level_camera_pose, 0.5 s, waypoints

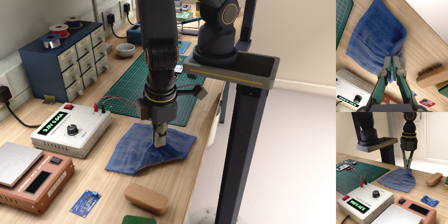R -23 448 499, -5 99 12, 40 13 -91, 3. Camera 519, 0 59 80, 100 0 0
R494612375495599512540513409003

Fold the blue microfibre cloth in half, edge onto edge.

R499615364490597523539525411000
